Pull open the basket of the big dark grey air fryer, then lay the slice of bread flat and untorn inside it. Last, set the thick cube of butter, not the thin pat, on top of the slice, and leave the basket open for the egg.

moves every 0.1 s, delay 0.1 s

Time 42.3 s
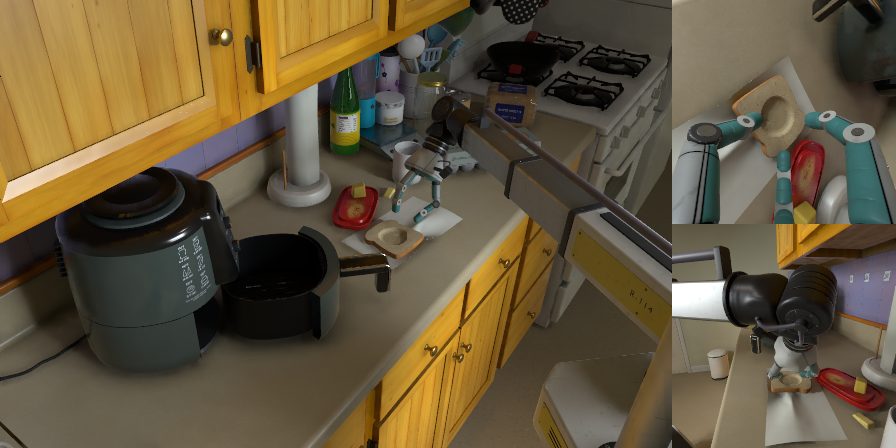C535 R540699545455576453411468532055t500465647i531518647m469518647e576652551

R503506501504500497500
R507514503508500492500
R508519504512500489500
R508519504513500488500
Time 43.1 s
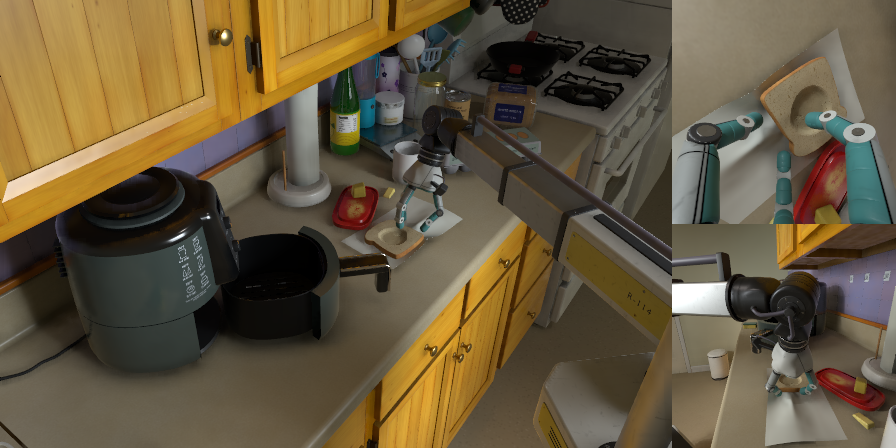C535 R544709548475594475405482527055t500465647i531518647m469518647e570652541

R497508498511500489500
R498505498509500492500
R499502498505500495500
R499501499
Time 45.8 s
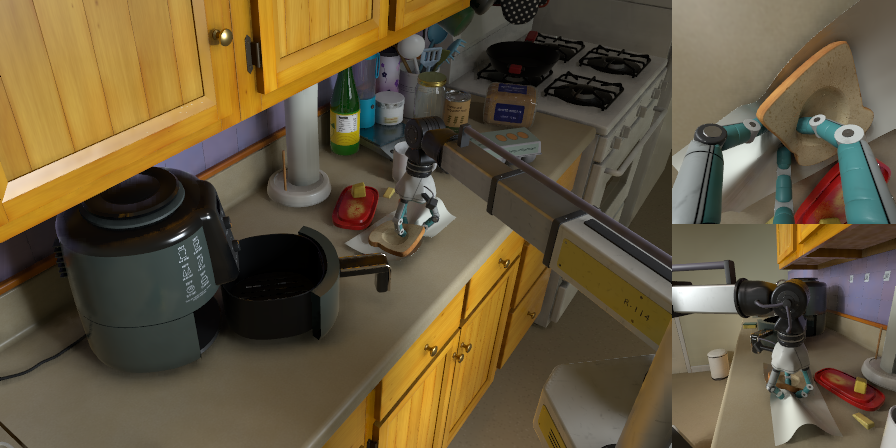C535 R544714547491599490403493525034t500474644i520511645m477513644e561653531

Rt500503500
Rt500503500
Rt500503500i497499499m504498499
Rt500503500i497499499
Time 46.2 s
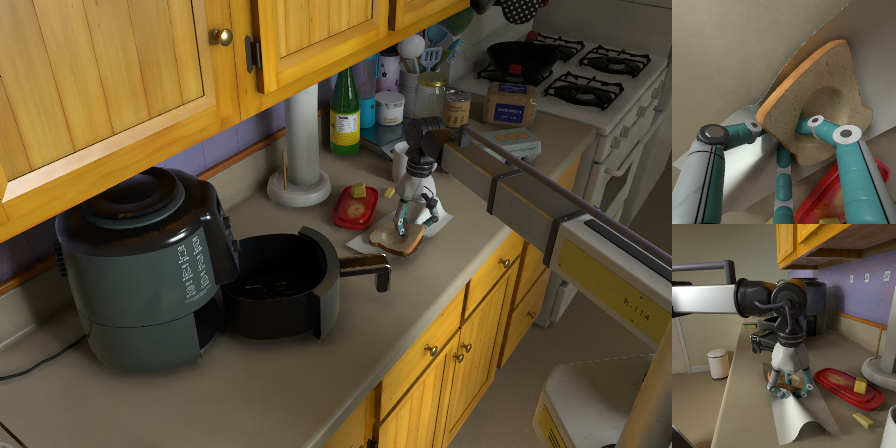C535 R544714547490599490403493525030t500476644i519510644m479512644e561653531

R499500500498500502500t500503500
R499499501496500504500t500503500i496498499
R500498501495500505500m504498499
R500497501495500506500t500503500
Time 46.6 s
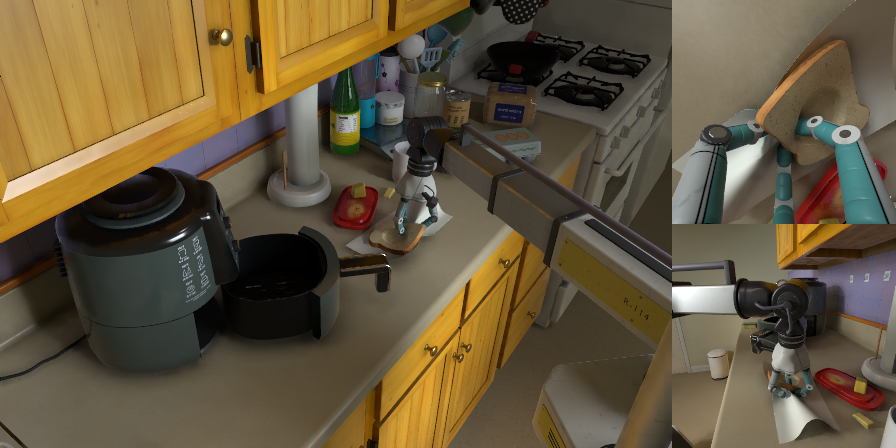C535 R543713547487598486404491525026t500478645i517510644m481511644e562653533

R502496502496500504500i497498500m503498500
R504498503497500502500t500503500i497498500m503498500
R505499505t500501500i499500500m500500501
R507500507500500501500i500500501
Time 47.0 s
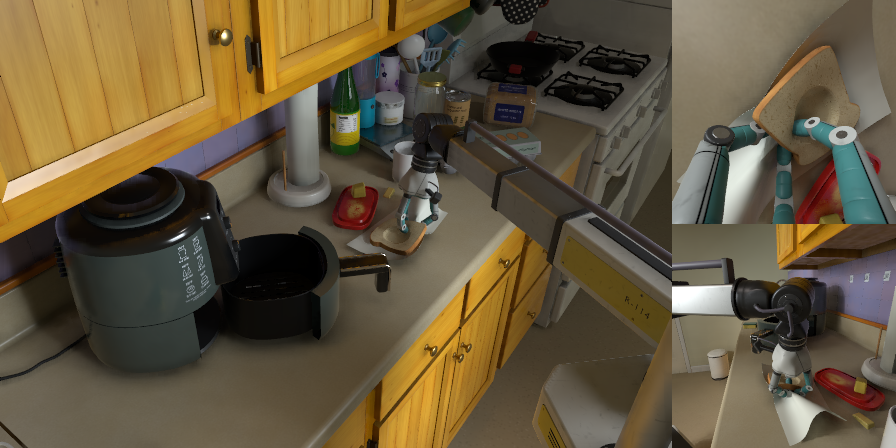C535 R544712548483597481404488526021t500480645i515508644m483510644e565653536

R509499509500501501500m499500501
R510499510
R509499509t500501500
R506499506500500501500i499499499
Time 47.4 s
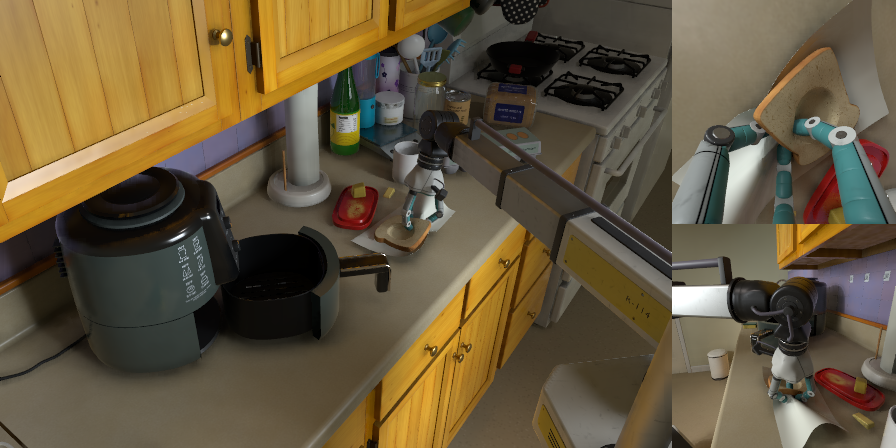C535 R548712551482597481404487527023t500480645i516509646m482510645e569653539

R504499503m501499500
R502500502
hold
Ri499499500
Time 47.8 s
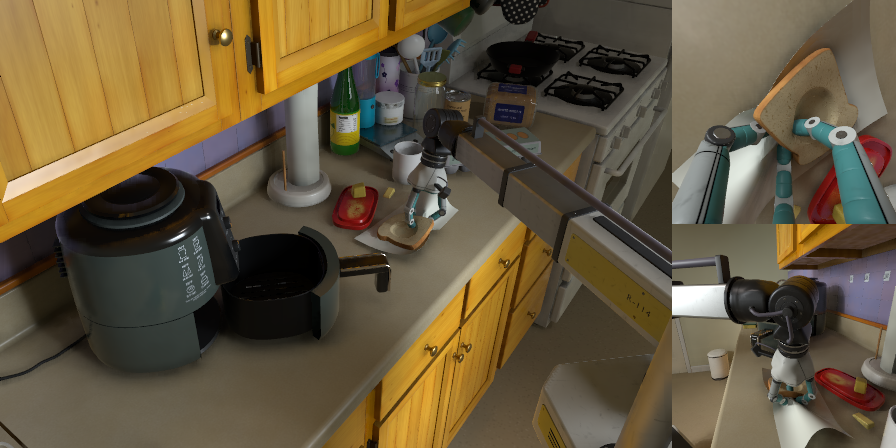C535 R549712553481596481405486527023t500480645i516509645m483510645e571653541

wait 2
R500497500
R500494500
R500494500
hold
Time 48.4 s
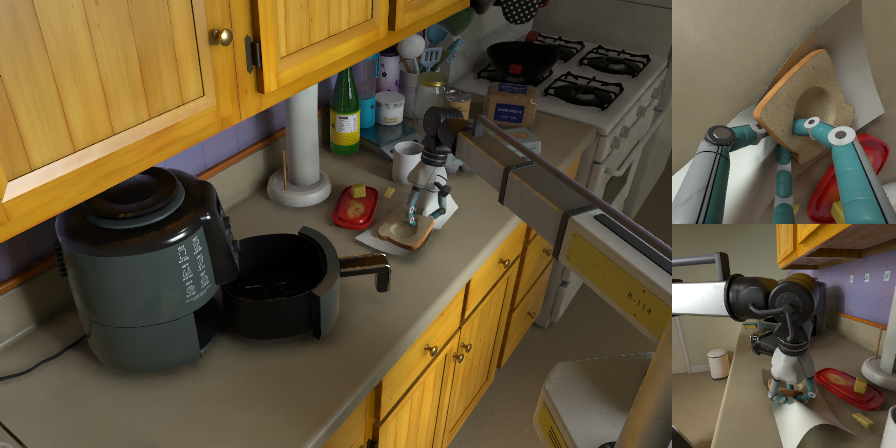C535 R549711553481596481405486527022t500480645i516509645m483510645e571652541

Rt500501500
Rt500501500
Ri498500499
Rt500501500
Rm501499500
R499500499t500499500i500500501m501500500
Rt500497501i503501501m499501501
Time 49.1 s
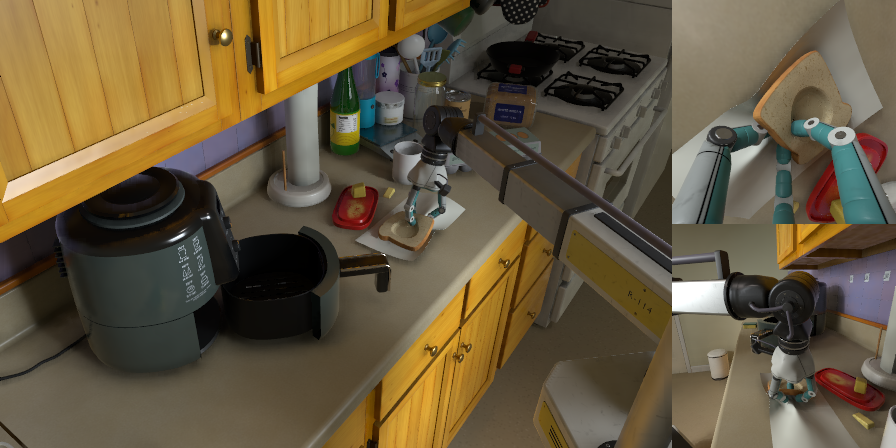C535 R549710553481596481405486527020t500482645i515509645m483509645e571651541

R499500499t500496501i505502501m498502501
Rt500497501i504502501
Rm498501501
hold
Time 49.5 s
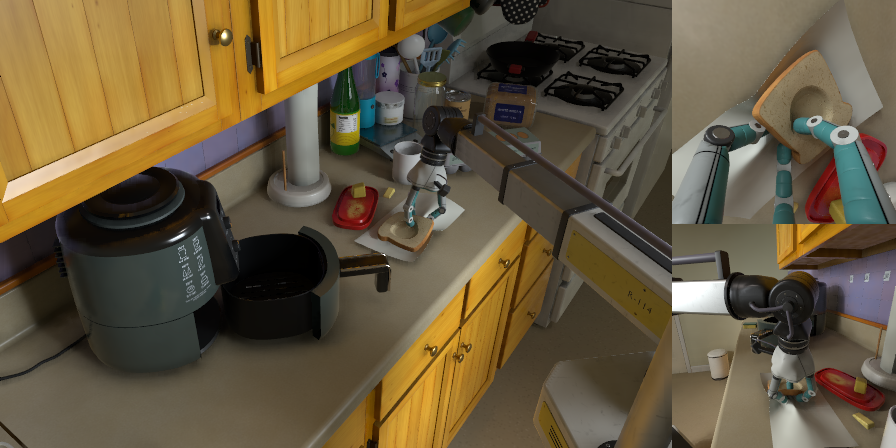C535 R549710552481596481405486527028t500478646i519511646m481511646e571651541

hold
R500499500499500501500t500503500i497499500m503498500
R500498500498500502500t500504500i496498500m505497500
R500498500497500503500t500505500i496498500
R500498499497500503500t500504500i496497500m504498500
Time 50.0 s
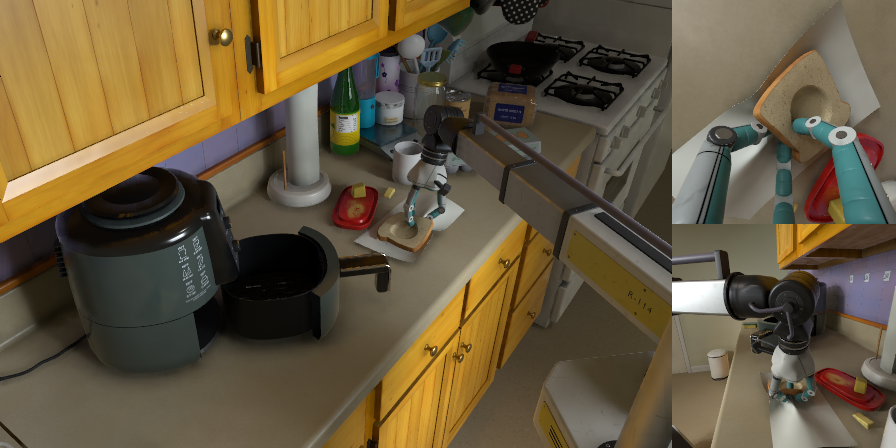C535 R548710552479596480405485527022t500481646i517510647m483509647e571651541

R500498499497500503500t500502499i496498498m504498498
R500498499497500502500t500505498i492495496m508495496
R500498500t500505498m508496496
hold
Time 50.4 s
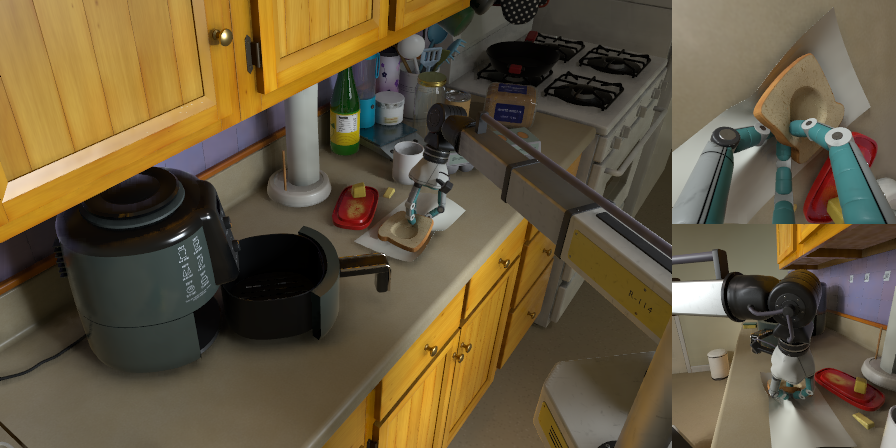C535 R548709552476594476405483527012t500485645i512507645m489506645e573651543

hold
hold
R499497499498500503500
R498493499495500506500
R498491499493500508500
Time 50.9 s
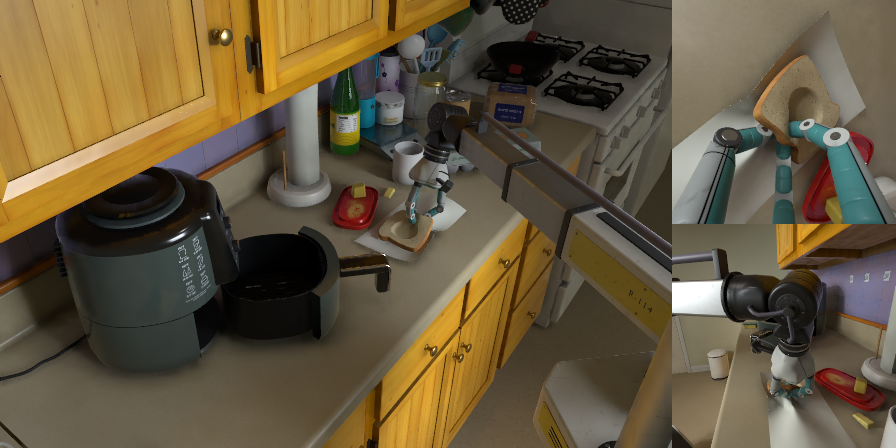C535 R548708552473593474406481528008t500487645i511506645m491505644e573651544

R497490498493500508500
R495489495492500509500
R492485492490500511500
R491482491488500512500
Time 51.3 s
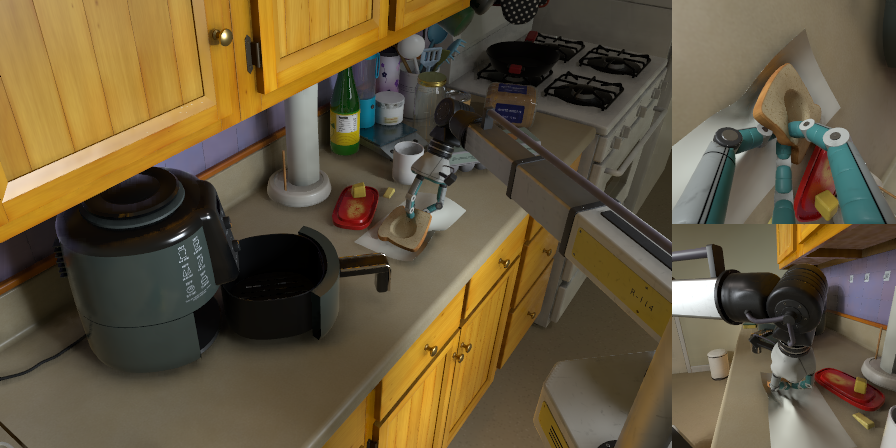C535 R546704550463586465409473530007t500487645i511506645m491505644e577651548

R491481491489500511500
R495487494493500507500
hold
R500499500
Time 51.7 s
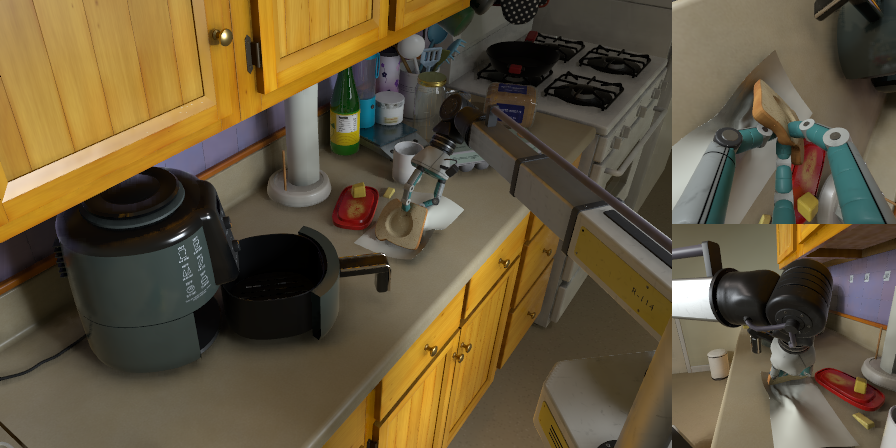C535 R543697547453576455412466534007t500487645i511505645m491505644e580651551

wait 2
Ri496499499
R500498500
R500494500e500494500
R500487500m503499499e500488500
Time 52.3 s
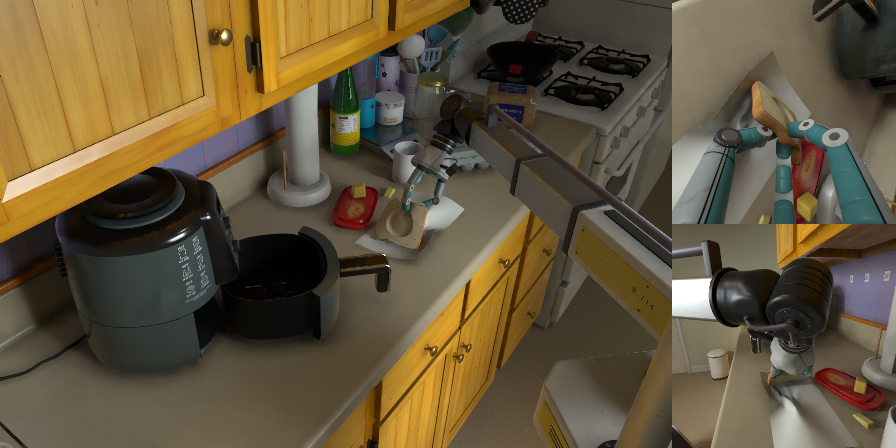C535 R543697547453576455413466534007t500488645i511505645m491505644e580651551

R500480500t500502499e500481500
R500474500e501477501
R500469500t500502500e502476503
R500469500t500501500e502476502
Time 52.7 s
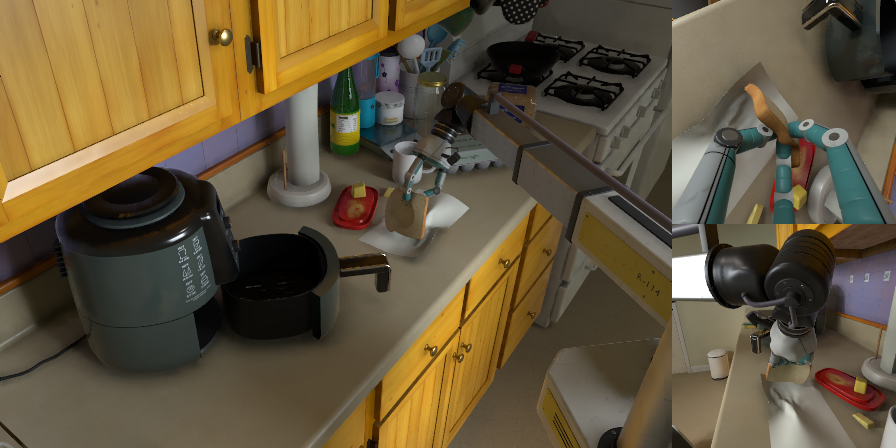C535 R543689547452575454413465534006t500488644i511506645m492504644e580644551

R500471500e502476502
R500472500m502499500e500476500
R500472500i498499499m501500500e501476500
R500472500t500500501m501500500e501476501
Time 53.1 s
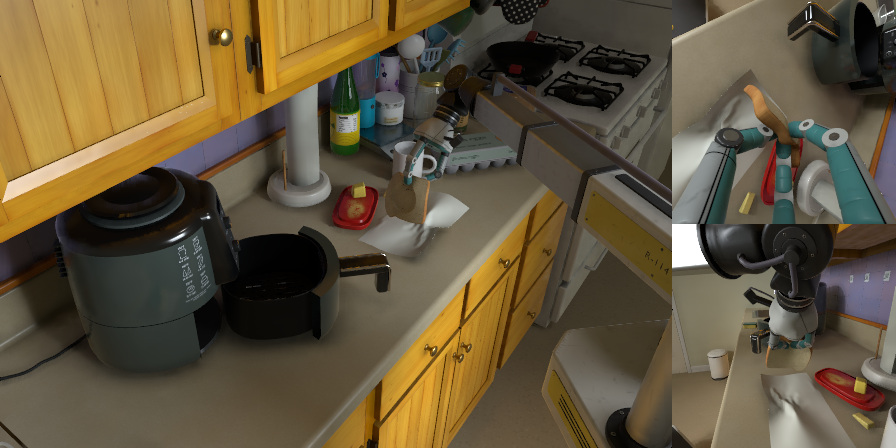C535 R543678547452574454413465535006t500488645i511506645m491504644e581634552

R500472500t500499501i499500500m500501500e501476500
R500473500e500476500
R500473500m500501501e500476500
R500473499t500499500i499500500m500500501e500476500
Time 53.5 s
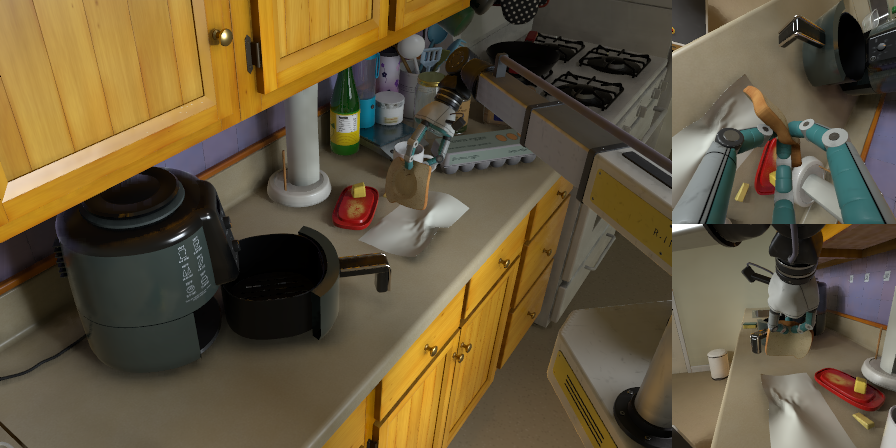C535 R543668547452574454413465535008t500487646i511506646m491505645e581624552

R500476500m500500501e499476499
R500482500e498479498
R500490500i499500500e499488499
hold
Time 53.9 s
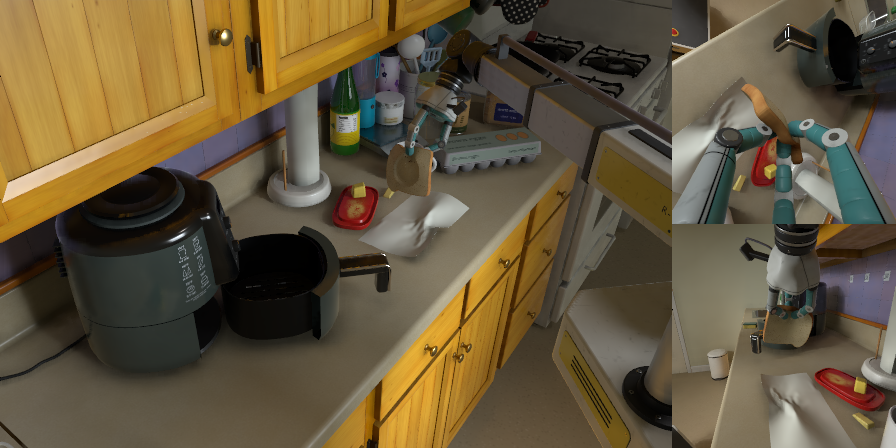C535 R543660547453576455412466534009t500486646i512506646m490506646e580614551

Rm500501500
Ri499500500
hold
Rt500500501
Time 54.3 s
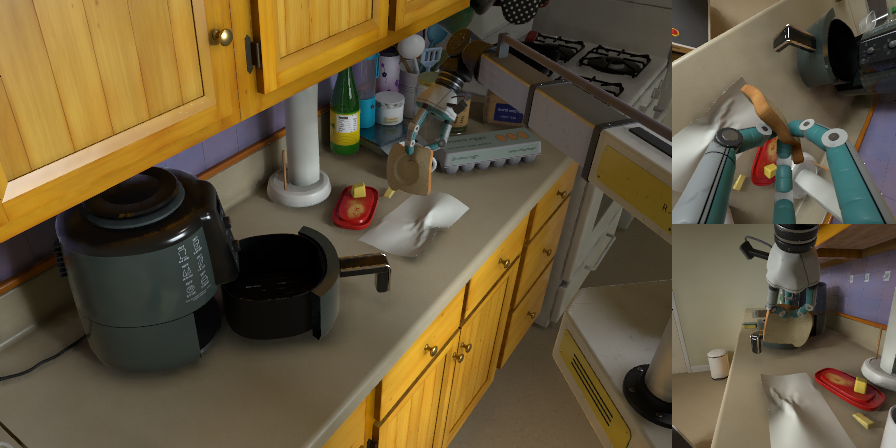C535 R543660547453576455413466534010t500486646i512507647m490506646e580613551

hold
hold
Rm500499500
Rt500501500m501499500
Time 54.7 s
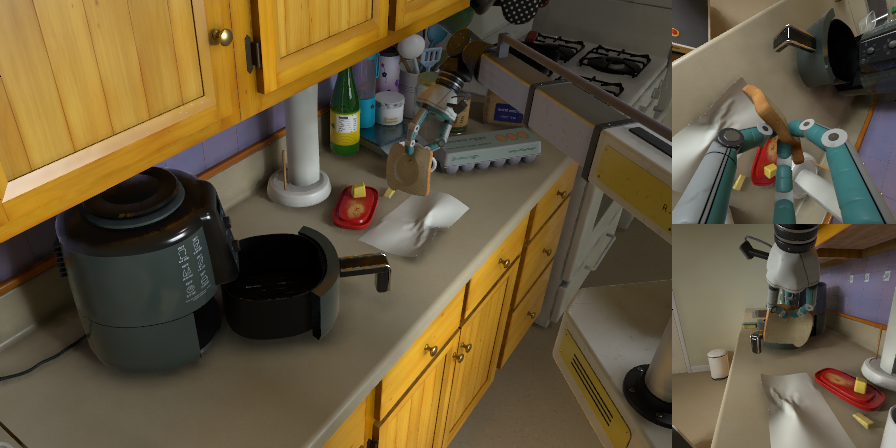C535 R543660547453576455413466534010t500486647i512507647m490506646e580613551

hold
hold
hold
R491499491500502501500
R481499481500505501500
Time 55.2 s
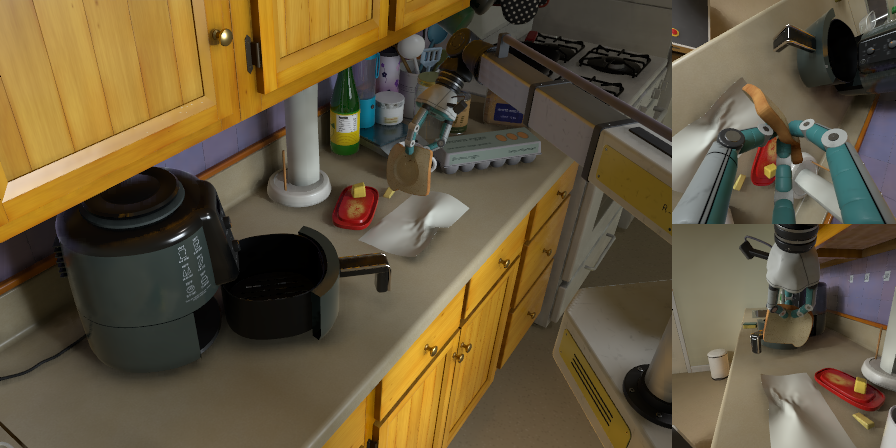C535 R543660547453576455413466534009t500487647i512507647m490506647e580613551

R470498470499508501500
R464498464499510502500
R460497460499511502500
R459497459500511502500
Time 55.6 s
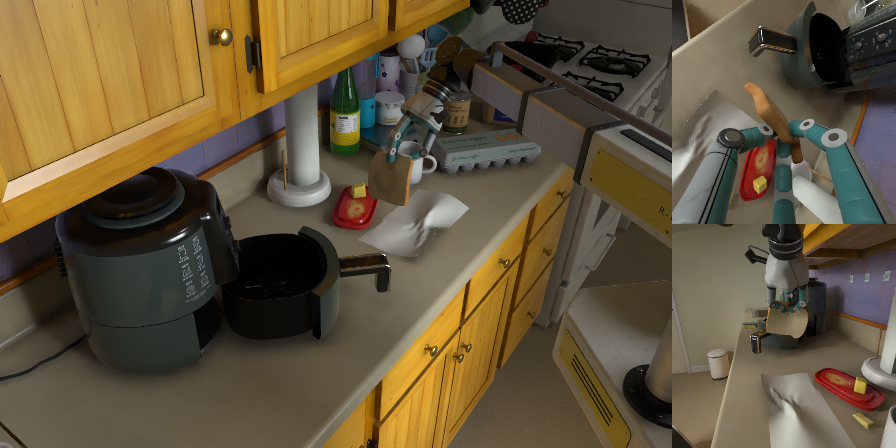C535 R530659534446574460418464544009t500487647i512507647m490506647e574613539

R459497459500511502500
R459498460499511501500
R459499460499511500500
R459500460499511500500
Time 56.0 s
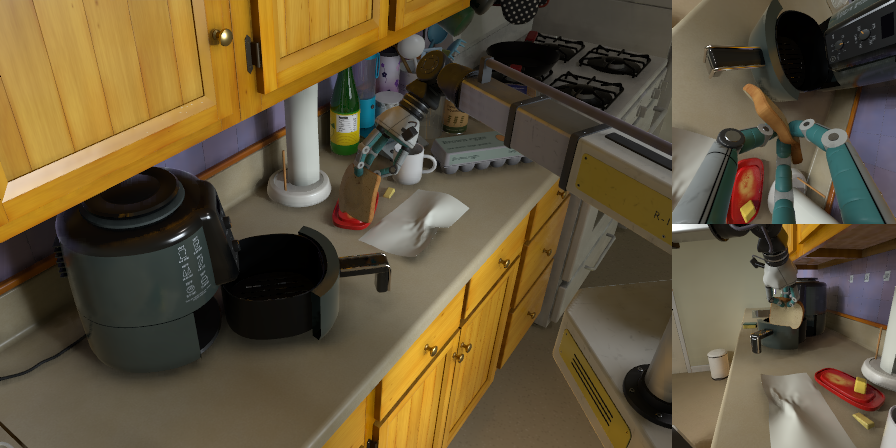C535 R513658518440573468426464557009t500487647i512507647m490506647e564613519

R459500460500510500500
R459501460500510499500
R459501460499510499500
R459500460499511500500
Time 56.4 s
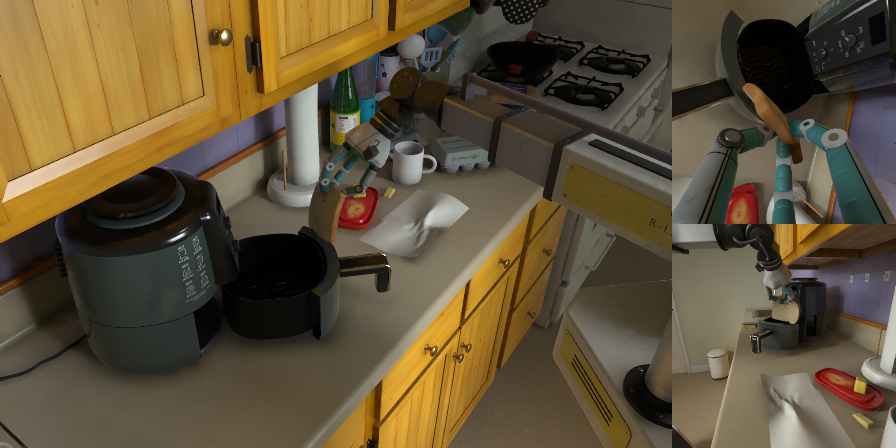C535 R496659502437574477434465567009t500487647i512507647m490506647e552613499

R459500460500511500500
R460500461500510500500
R466500466499508500500
R474500475499507500500
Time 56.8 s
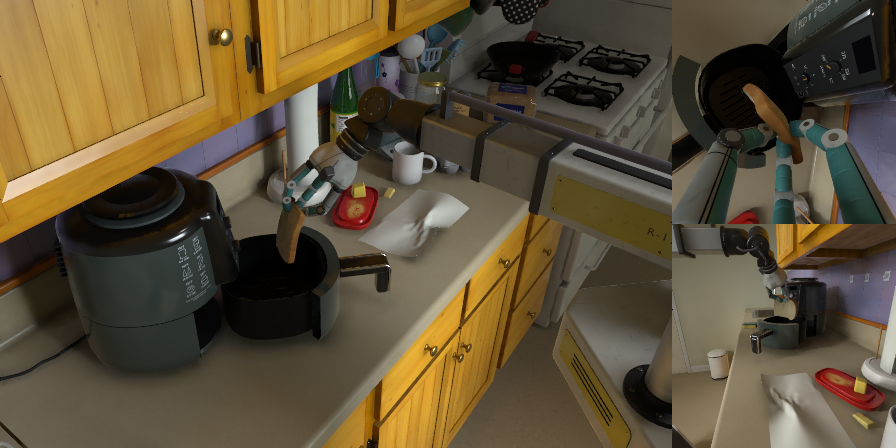C535 R479659486435574486445466576009t500487647i512507647m490506647e539613481

R483500483
R490500490500503501500
R495499495
hold
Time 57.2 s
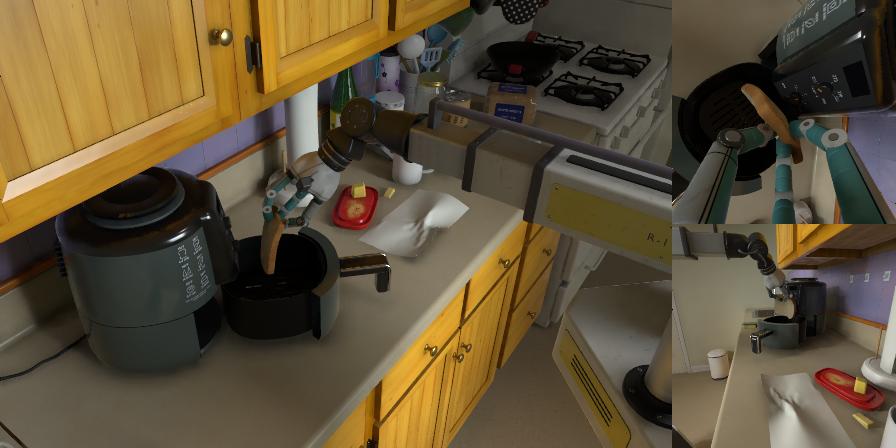C535 R472659480434574489449466579009t500487647i512507647m490506647e533613472

R500499500
hold
hold
hold
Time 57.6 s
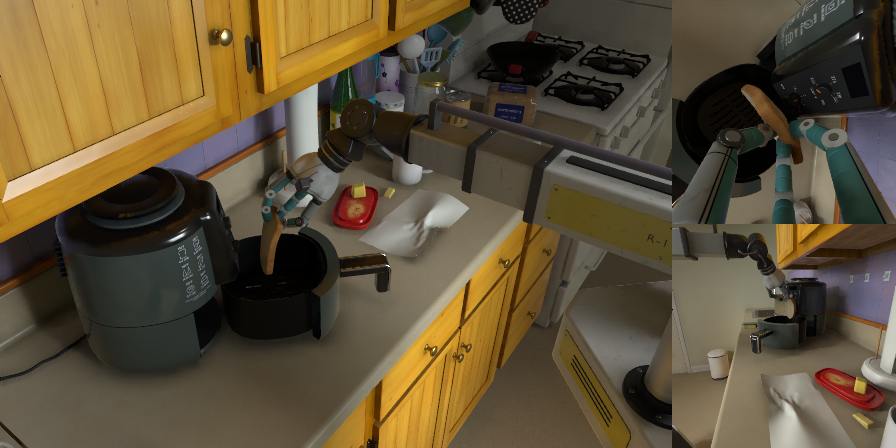C535 R472659480433574489450466580009t500487647i512507647m490506647e533614471

hold
hold
R500501500
R500506500e499505500
R500514500e499514500
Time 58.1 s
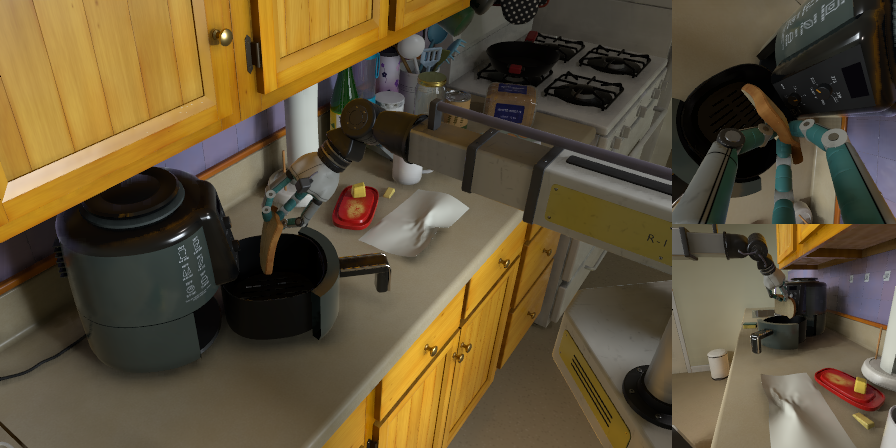C535 R472659480433574489450466579009t500487647i512507647m490506647e533614471

R500523500e499521500
R500528500e498524500
R501531500e496524500
R501530500e497524500
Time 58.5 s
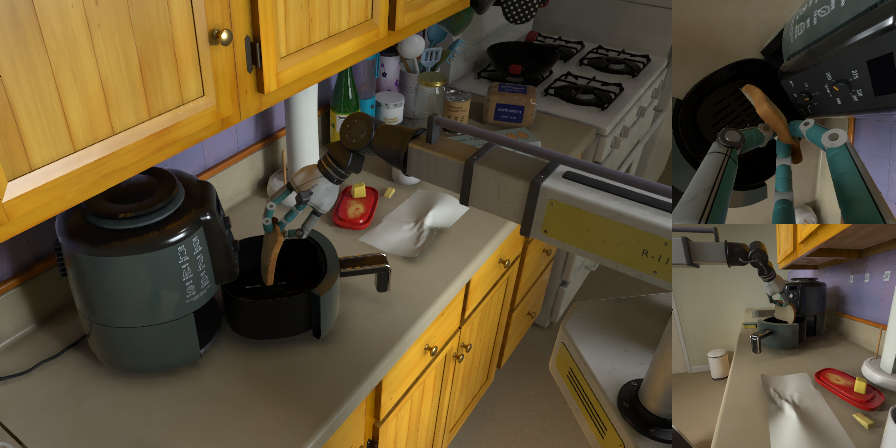C535 R472667480434574489449466579009t500487647i512507647m490506647e533621471

R500528500500500501500e498524500
R500527500e499524500
R500527500e499524500
R500526500e500524500
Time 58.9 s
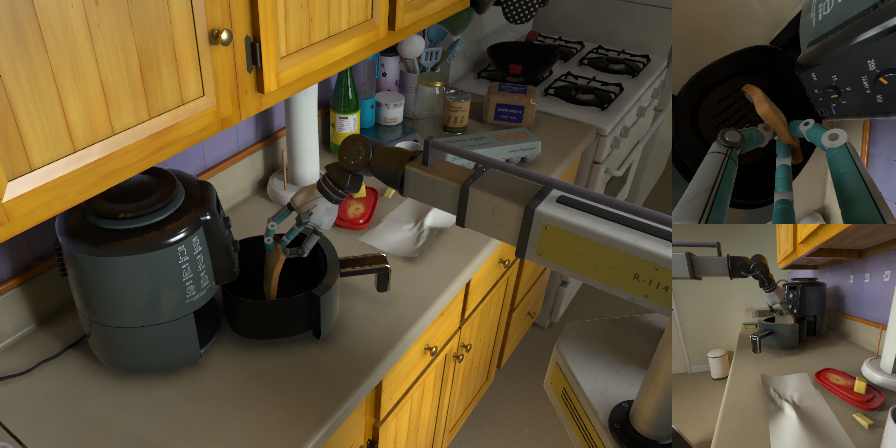C535 R472677480435575490449467579009t500487647i512507647m490506647e532631471

R500522500e502524501
R500515500e503518501
hold
hold
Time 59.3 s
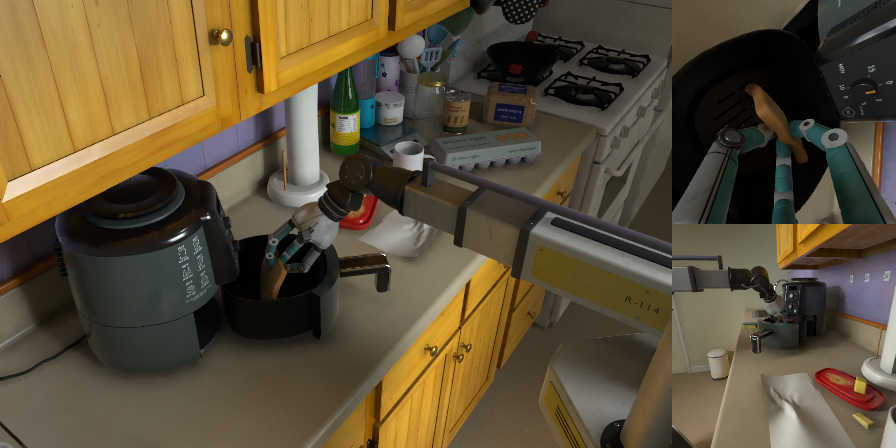C535 R472686480434574489449466579009t500487647i512507647m490506647e533640471

hold
hold
R492499499500500501500
R483497497499500502500
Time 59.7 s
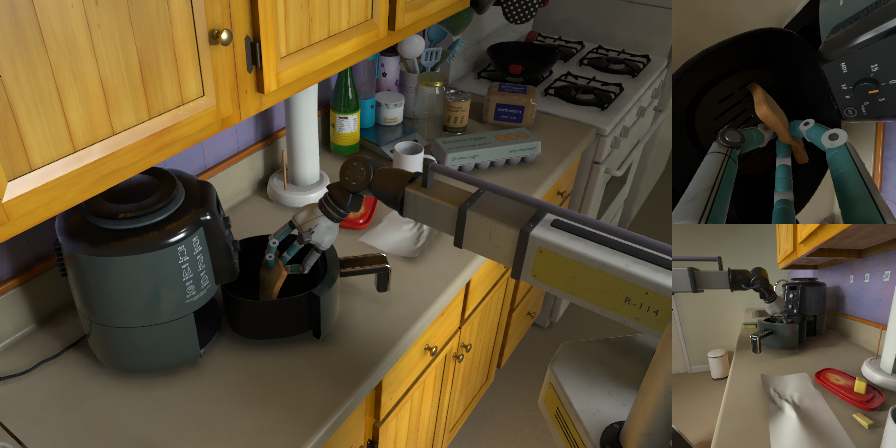C535 R472686480434574489449466579009t500487647i512507647m490506647e533640471

R476499496500500501500
R477503496500500498500
R487507498501500495500
R500510500501500493500
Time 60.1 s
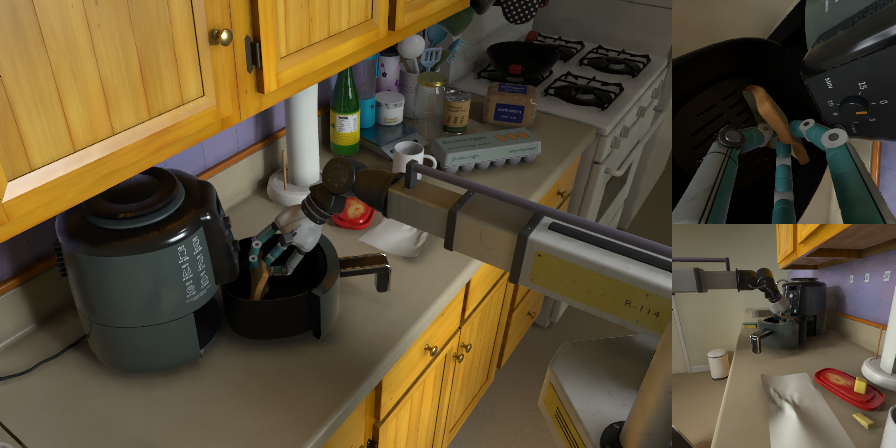C535 R463686479434575489449467579009t500487647i512507647m490506647e525640471

R513513502502500490500
R519515503502500488500
R520518503502500485500
R517518503503500483500
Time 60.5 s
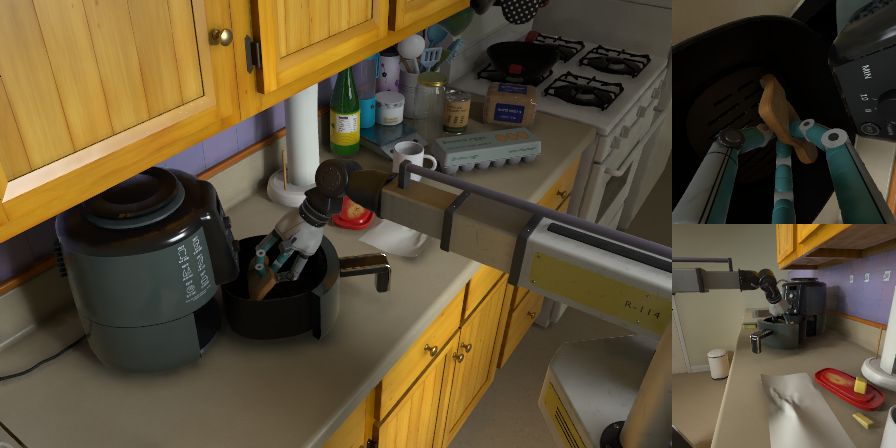C535 R469692479446584491445473579009t500487647i512507647m490506647e523640471

R512518502503500481500
R508515502503500480500
R505513501503500480500
R503510500504500481500
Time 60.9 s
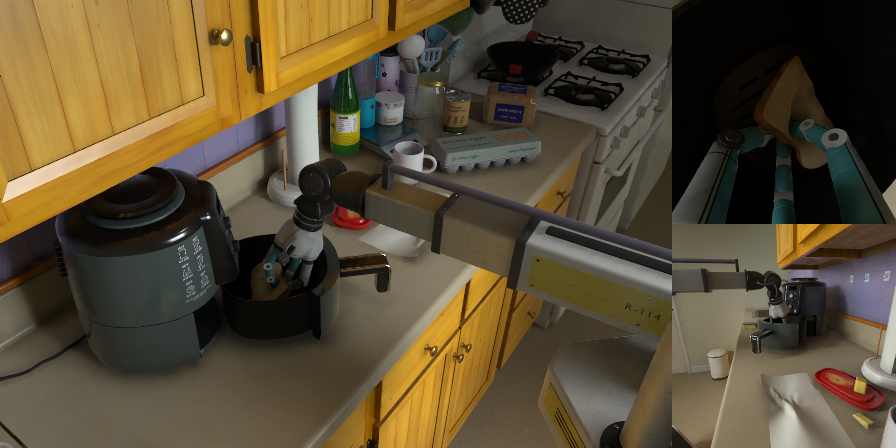C535 R474699480469595495439485578009t500487647i512507647m490506647e516641470

R501507500503500482500
R500504500502500485500
R500502501502500491500
R500501500501500496500
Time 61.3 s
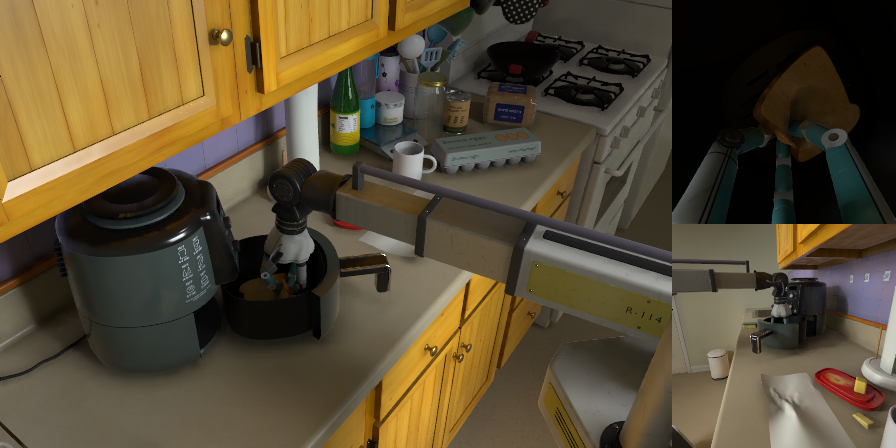C535 R475702481491600498437496577009t500487647i512507647m490505647e503641469

hold
R500500500
hold
hold
hold
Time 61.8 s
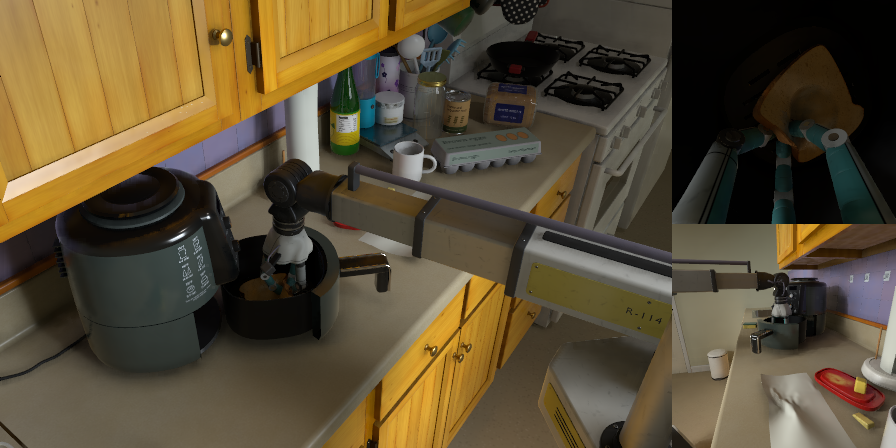C535 R475702480493600499437497577009t500487647i512507647m490505647e501641469

Rt500496500i502501500m497502500
Rt500489500i509505500m490506500
Rt500484500i513508500m485509500
Ri512507500
hold
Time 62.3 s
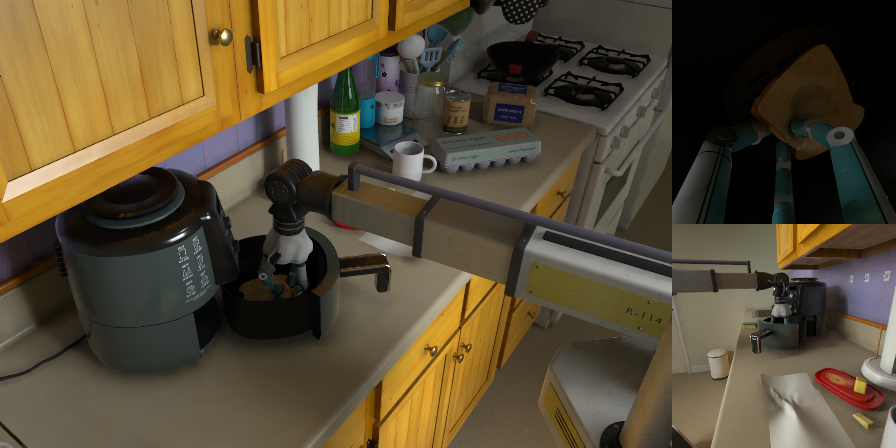C535 R475702480493600499437497577027t500477647i518511647m482510646e501641469

hold
hold
hold
R504500501500500497500
R508500501501500495500
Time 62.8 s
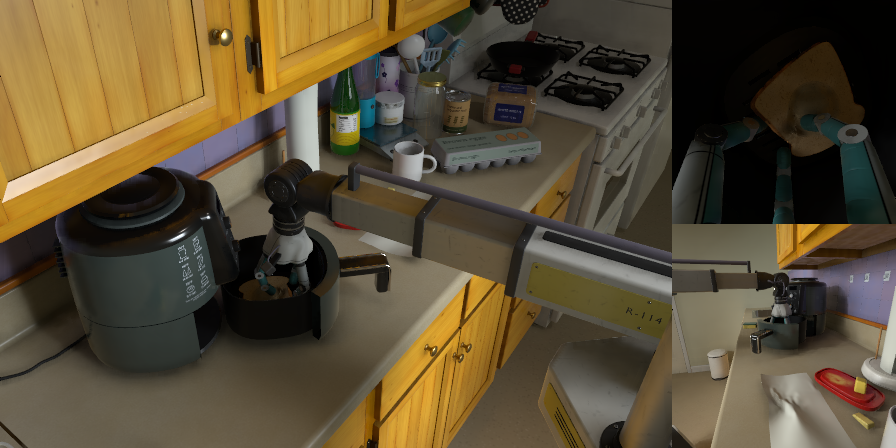C535 R475702480493600499437497577043t500470647i526515647m474515647e501641469

R507500501501500496500
hold
hold
hold
